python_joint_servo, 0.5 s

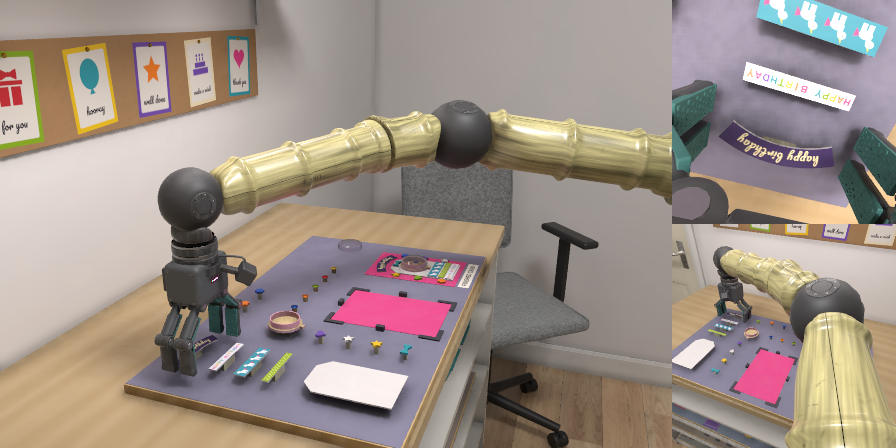R joints 100 -10 75 49 108 84 -123, 864 281 33, 0 0 -100, 2 100 0, 109. Torso joints 540. Camera 395 978 498, 33 -89 -31, -94 -35 -1
arm.servo_j([1.739, -0.167, 1.313, 0.857, 1.885, 1.467, -2.139])
arm.gripper.move(0.109)
torso.move(0.540)

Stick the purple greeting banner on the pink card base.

arm.servo_j([1.738, -0.169, 1.313, 0.854, 1.885, 1.467, -2.141])
arm.gripper.move(0.093)
